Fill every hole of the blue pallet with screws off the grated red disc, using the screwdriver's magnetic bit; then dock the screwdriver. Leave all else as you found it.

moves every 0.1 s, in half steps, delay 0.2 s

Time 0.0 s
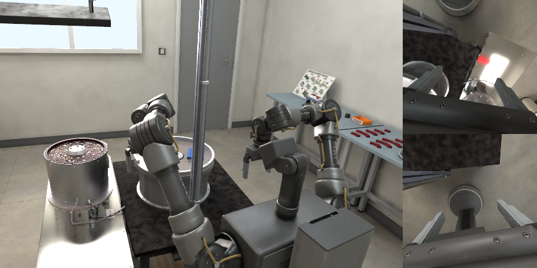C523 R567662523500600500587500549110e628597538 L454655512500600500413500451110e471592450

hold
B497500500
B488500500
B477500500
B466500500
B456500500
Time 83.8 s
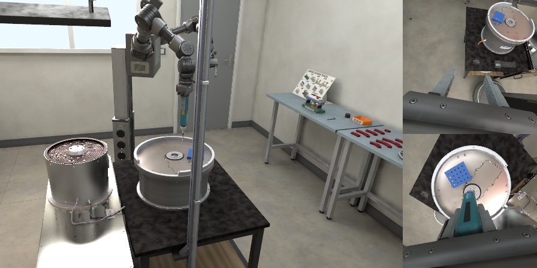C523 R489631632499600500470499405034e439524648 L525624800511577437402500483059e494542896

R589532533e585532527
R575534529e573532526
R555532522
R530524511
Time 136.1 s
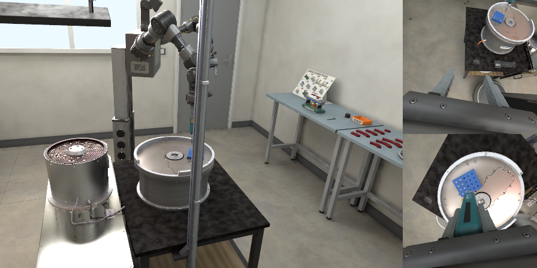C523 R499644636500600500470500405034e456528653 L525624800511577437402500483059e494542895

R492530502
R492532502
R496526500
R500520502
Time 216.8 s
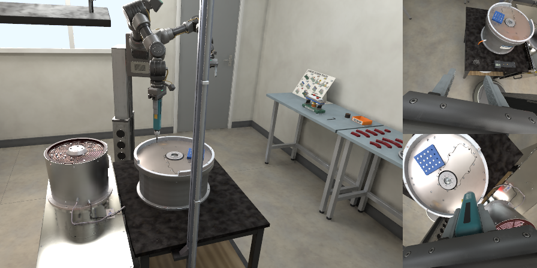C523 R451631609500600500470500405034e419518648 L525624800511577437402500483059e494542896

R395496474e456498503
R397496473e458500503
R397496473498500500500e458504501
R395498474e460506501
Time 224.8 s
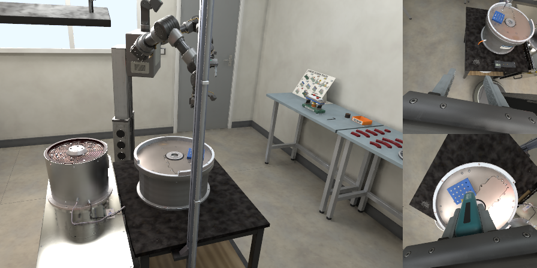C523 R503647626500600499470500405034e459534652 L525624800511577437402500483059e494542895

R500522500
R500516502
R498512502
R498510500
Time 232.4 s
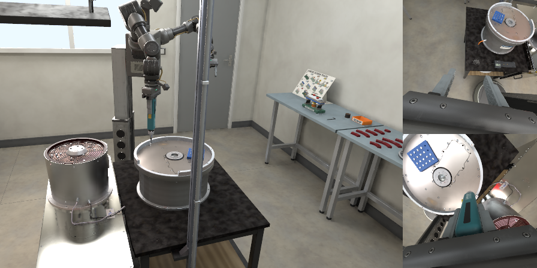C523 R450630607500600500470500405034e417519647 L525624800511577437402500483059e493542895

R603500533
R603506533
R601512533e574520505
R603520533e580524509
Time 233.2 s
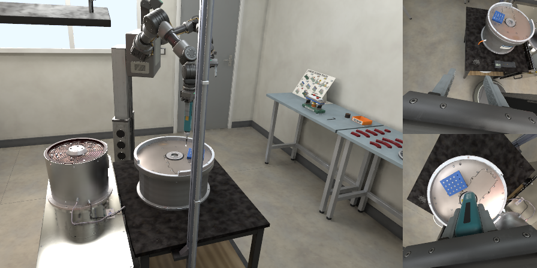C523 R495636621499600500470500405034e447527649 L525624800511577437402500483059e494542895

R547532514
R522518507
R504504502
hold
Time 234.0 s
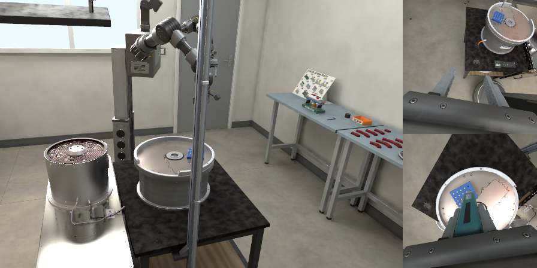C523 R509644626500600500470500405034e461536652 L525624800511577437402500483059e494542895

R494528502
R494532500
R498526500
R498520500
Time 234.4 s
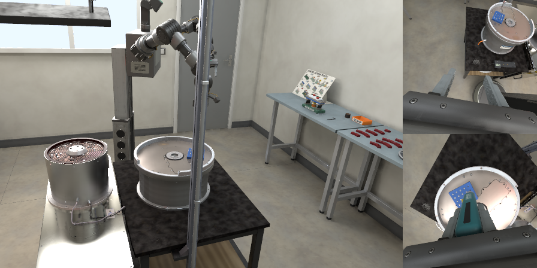C523 R508649626500600500470500405034e462538651 L525624800511577437402500483059e494542895

R500516502
R500514502
R498510502
R498504496
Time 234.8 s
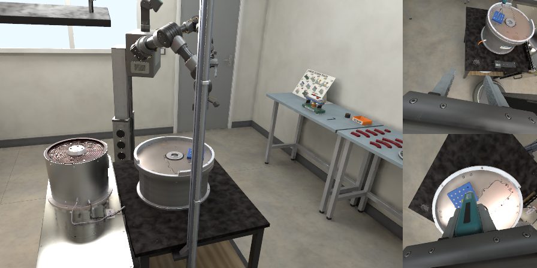C523 R508654626500600500470500405034e463542650 L525624800511577437402500483059e494542895

R500500492
R502498488
R502496486
R502490488
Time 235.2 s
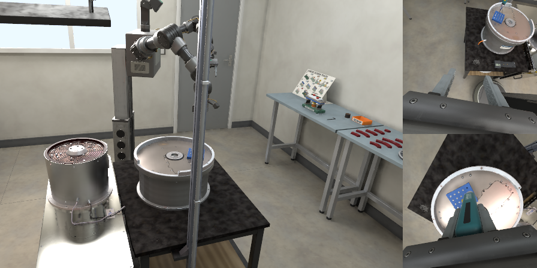C523 R508655624500600500470500405034e464544650 L525624800511577437402500483059e494542895

R498480492
R488464496
R474450499e474458503
R448440498
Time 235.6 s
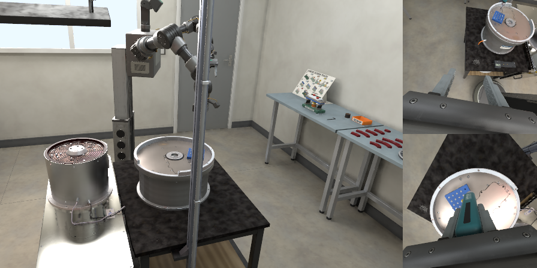C523 R508652622500600500470500405034e463543650 L525624799511577437402500483059e494542895

R422436495
R406444493
R398452493e416450493
R394462492e416454497
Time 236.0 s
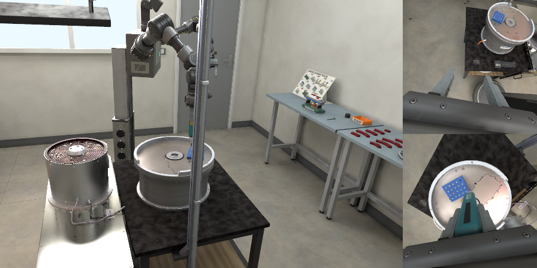C523 R496640621501600500470500405034e452533648 L525624800511577437401500483059e494542895

R394468492e416462501
R392478494e418468503
R392484494e424472507
R390490492e428476508
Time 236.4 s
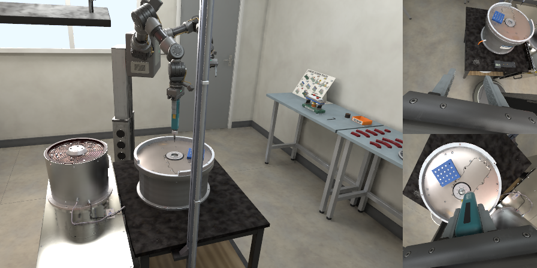C523 R473633619501600500470500405034e433523647 L525624800511577437401500483059e494542896

R390496492e432480510
R390498492e436482512
R392496492e440484514
R390496494e443486516
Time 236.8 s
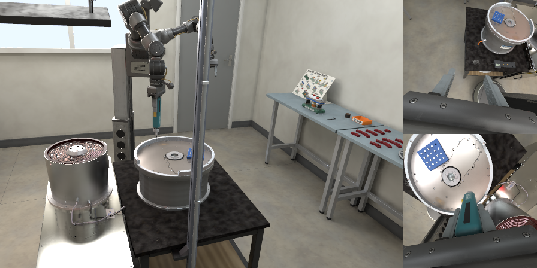C523 R449632617501600500470500405034e416517648 L525624800511577437401500483059e494542896

R390496494e447488518
R390498492
R390496492
R390496492
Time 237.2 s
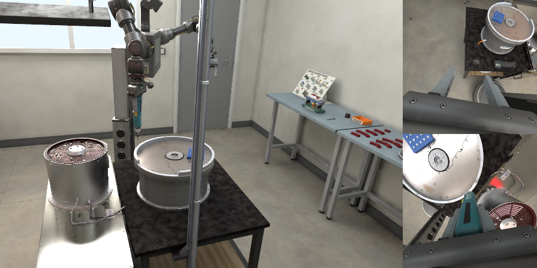C523 R425631615501600500470500405034e403514652 L525624800511577437401500483059e494542895

R392496492
R392498492
R392498492
R390498492
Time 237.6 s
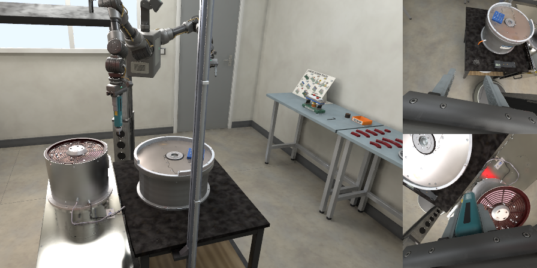C523 R402631612501600500470500405034e391514655 L525624800511577437401500483059e493542896

R392496494e466508509
R390496494
R390496492
R392498492
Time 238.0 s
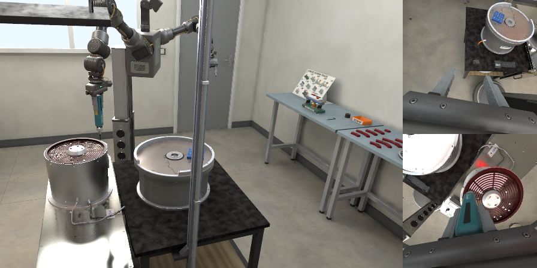C523 R378631610500600500470500405034e381515658 L525624800511577437402500483059e493542896

R390498492
R392498492
R396498494
R418508495
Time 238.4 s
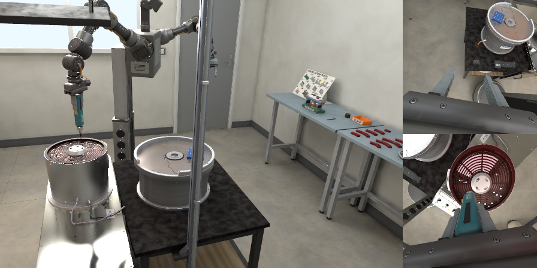C523 R354631608501600500470500405034e372520659 L525624800511577437402500483059e493542896

R442514496
R472510499
R492502500
hold
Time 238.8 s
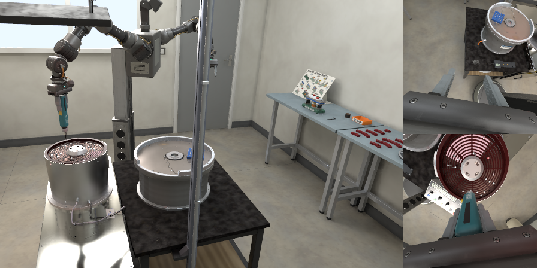C523 R337634607501600500470500405034e365527659 L524623800511577437402500483059e493542896

hold
R500512502
R500526500
R500530500
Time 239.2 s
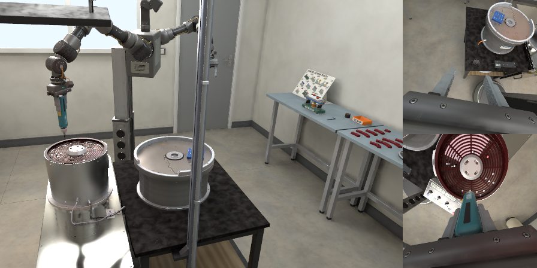C523 R337634607500600500470500405034e364528658 L525624800511577437402500483059e493542896

R500526500
R500518500
R500508502
R500496504
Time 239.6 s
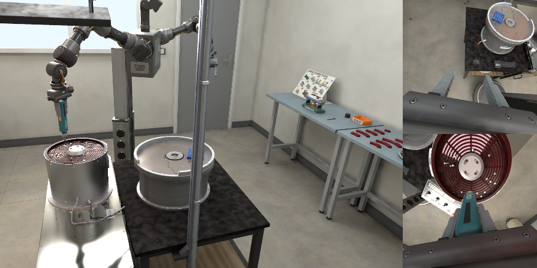C523 R337641607500600500470500405034e363532657 L524623799511577437402500483059e493542895

R500486504
R500468502
R508450502
R538448503e532452509
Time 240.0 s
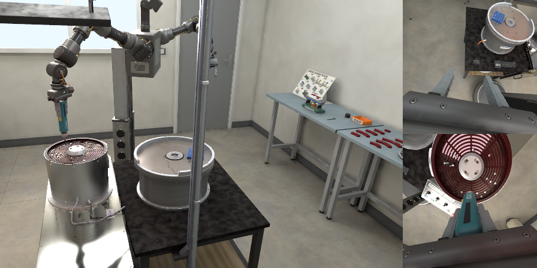C523 R337640607500600500470500405034e362532657 L525624800511577437402500483059e493542895

R574458505
R596476509
R606490508
R610498508
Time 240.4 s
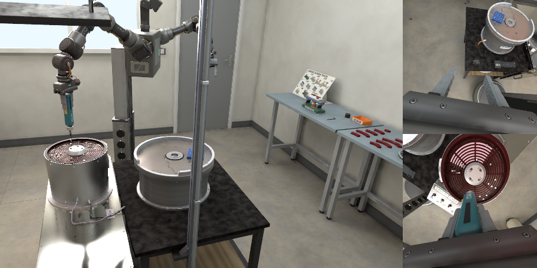C523 R348630607500600500470500405034e368523659 L524623800511577437402500483059e493542895

R608498508
R606498508
R606498508
R608498508
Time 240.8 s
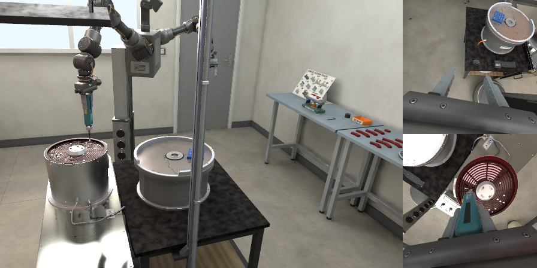C523 R371630609500600500470500405034e377516659 L525624799511577437402500483059e494542895

R608498508e550490488
R608498508
R610498510
R608498510
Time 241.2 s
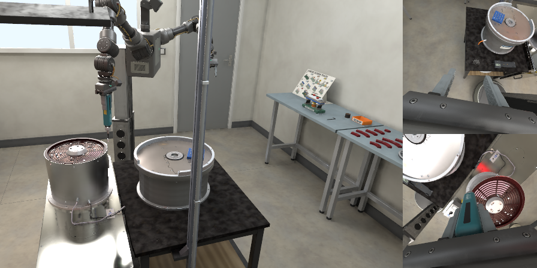C523 R395630611500600500470500405034e387513657 L525624800511577437402500483059e494542895

R606498510
R608498510
R606498510
R608498510
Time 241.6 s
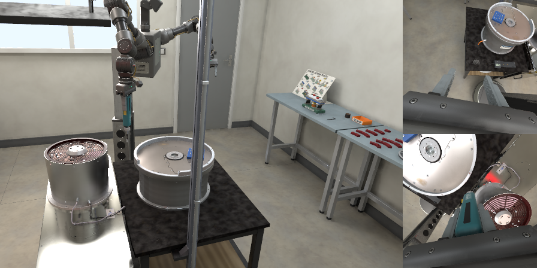C523 R418630613500600500470500405034e397513654 L525624800511577437402500483059e493542895

R608498512e560508486
R606498512e564510488
R606498512
R607498514
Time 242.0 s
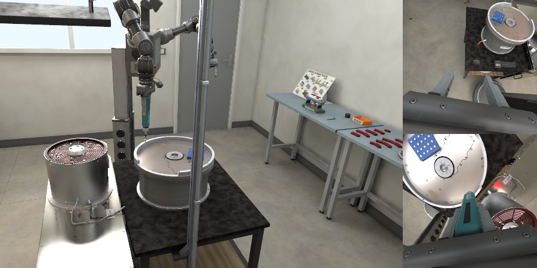C523 R442630616500600500470500405034e409515651 L525624799511577437402500483059e493542895

R607496514
R607498514e574518495
R607500514e578518499
R605506514e578524501
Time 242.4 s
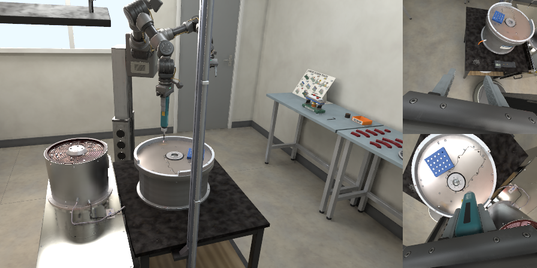C523 R465630619500600500470500405034e423518649 L525624800511577437402500483059e493542895

R607512514e582528505
R605522514e586534509
R602528513
R600532513
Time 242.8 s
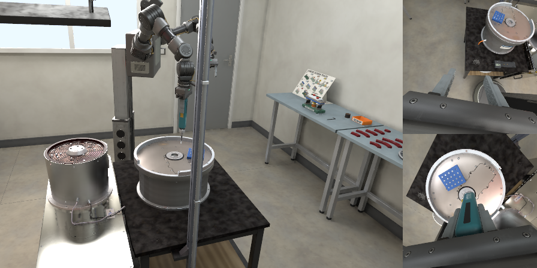C523 R488633622499600500470500405034e441523649 L525624800511577437402500483059e494542895

R594534511
R572536510
R548532506
R522518503
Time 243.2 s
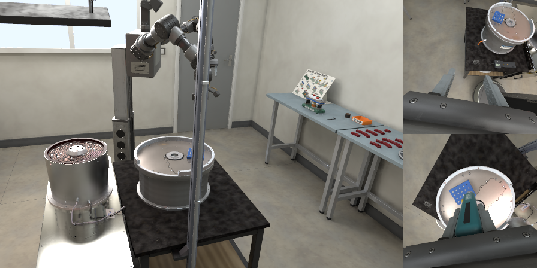C523 R509641625500600500470500405034e460533652 L525624800511577437402500483059e493542895

hold
hold
hold
hold
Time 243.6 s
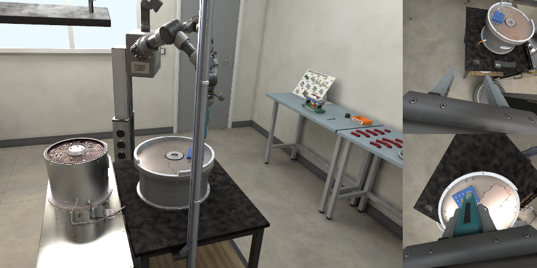C523 R514645625500600500470500405034e466538654 L525624799511577437402500483059e493542895

hold
hold
R500496500e494508490
Re487518480
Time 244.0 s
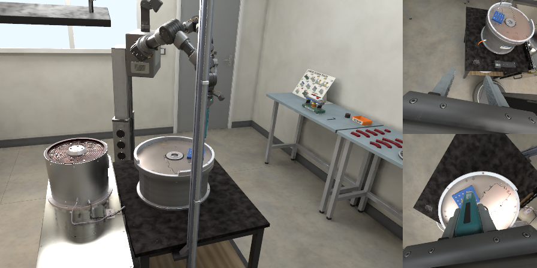C523 R514645625500600500470500405034e465538654 L525624800511577437402500483059e493542895

Re485520480
R498504500
R496518500
R496528500
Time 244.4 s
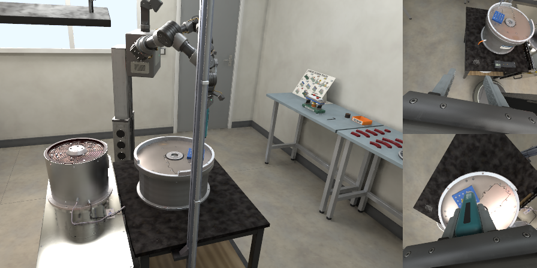C523 R514645625500600500470500405034e463541651 L525624800511577437402500483059e494542895

R498530500
R500526500
R498520502
R498514502
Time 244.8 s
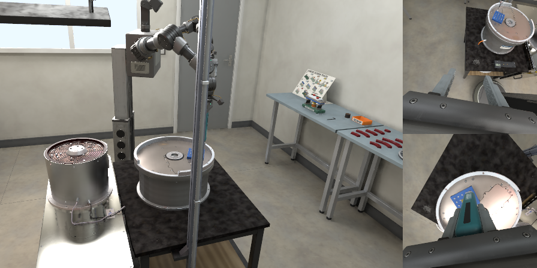C523 R513651625500600500470500405034e464545649 L525624800511577437402500483059e493542895

R500512502
R500508498
R500504494
R500498490
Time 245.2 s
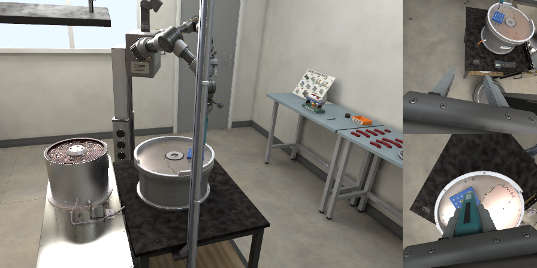C523 R513655625500600500470500405034e465547649 L525624800511577437402500483059e493542895

R500498488
R500496488
R502488490
R500476494
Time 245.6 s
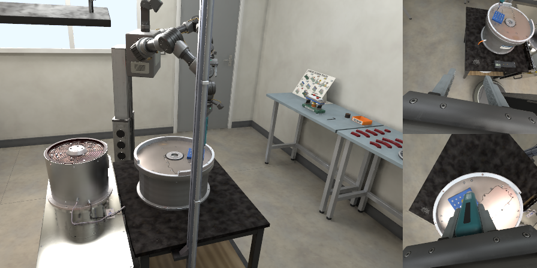C523 R513655623500600500470500405034e465549649 L525624800511577437402500483059e493542896

R500458500
R495446518508500494500
R482442555527502479500
R471450585543502469500
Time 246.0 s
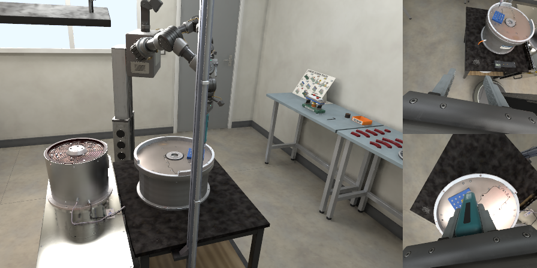C523 R514649622501600501470501405034e464546649 L525624799511577437402500483059e493542895

R469466603547502464500
R474482611549500466500
R486492623549498470500e390592454
R499498638547496474500e423584471
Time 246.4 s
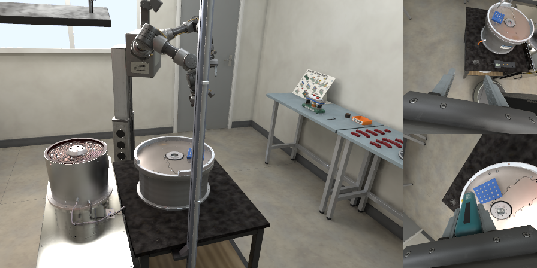C523 R508640640523593529473535410034e439545638 L524623800511577437401500483059e494542895

R511502646543494479500e457578483
R515502640540492485500e480608489
R514502614530492491500
R513500584520492495500e510650508
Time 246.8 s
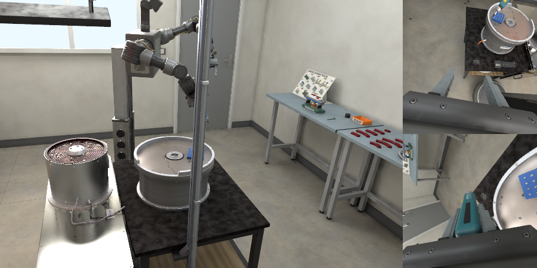C523 R508640669536573558484566427034e422563630 L525624800511577437402500483059e493542896

R510502568516490497500e523610515
R514502572516490497500e531570515
R521500597518488499500
R526498623518484501500
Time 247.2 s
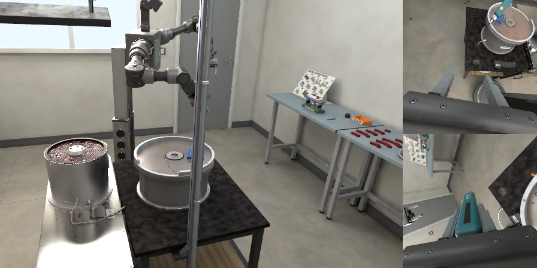C523 R510641687534562571491577437034e423591631 L525623799511577437402500483059e493542895

R531498635516480501500
R530496631512478504500
R530494629508478506500
R528492627506478506500e608530564
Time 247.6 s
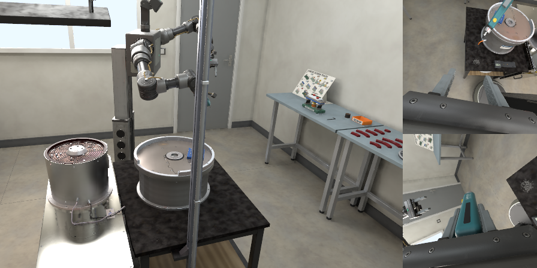C523 R516641714523554581497583445034e438609639 L525624800511577437402500483059e493542895

R526490631502478506500e610510568
R526488629496478508500e612488570
R524486629492480506500e611470572
R522486625490480504500e605462578
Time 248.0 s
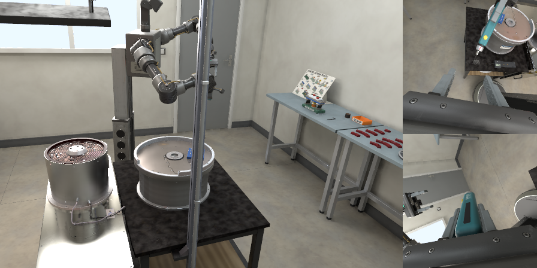C523 R522640742506553585502585447034e462616654 L525624799511577437402500483059e493542895

R518486619488482502500e599454585
R514486612488484502500e589456591
R509488588490488502500e565468578
R506492560492492500500e544472557
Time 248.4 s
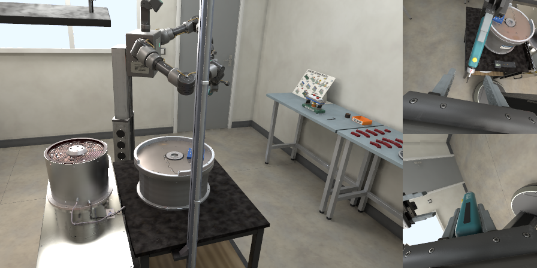C523 R527637769491561579508580440034e485608672 L525624800511577437402500483059e494542895

R503494528e521482525
hold
R498498496502500500500
R498498496
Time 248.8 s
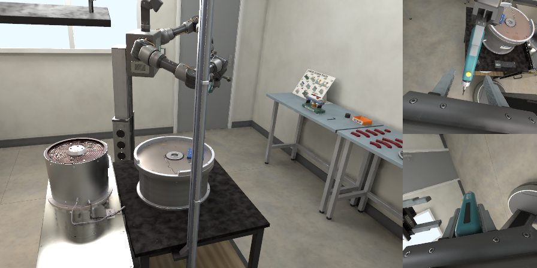C523 R528636781487565575510576436034e495602684 L525624800511577437402500483059e494542895

hold
hold
R498498502
hold
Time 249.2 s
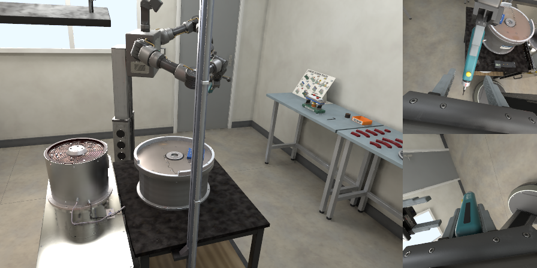C523 R528636780487564575511576436034e495602684 L525624800511577437402500483059e493542895

R498498500
hold
hold
hold
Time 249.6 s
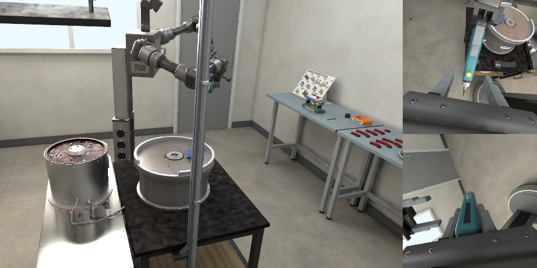C523 R528636780487564575511576436034e495602684 L525624800511577437402500483059e493542895

B500500498
B500500493
B500500484
B500500475
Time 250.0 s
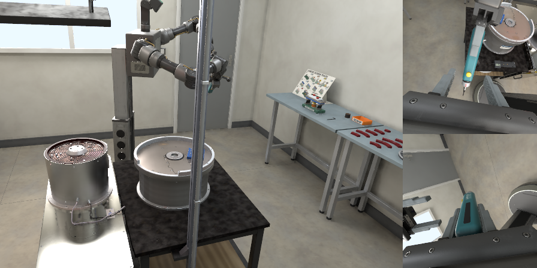C523 R528636780487564575510576436034e495602684 L525624799511577437401500483059e494542895

R500498494 B500500467
B500500460
R498498496 L498500496 B500500452
B500500446
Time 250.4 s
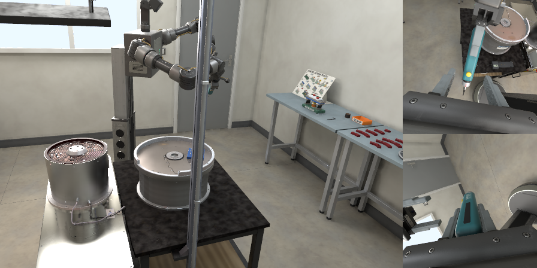C523 R526636769494564576505576436034e488602678 L525624789506577436400500491059e501542888

L498498498 B500500440
R498498498 B501500435
B501500429
B501501425
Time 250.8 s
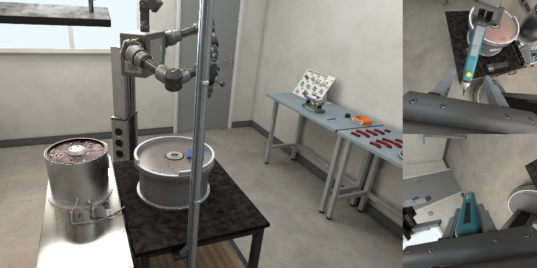C523 R521636747507564576494576436034e468602664 L523624767495577436400500508059e515542870

R498498498 L498500498 B501501422
B501501419
B500501418
B500501418
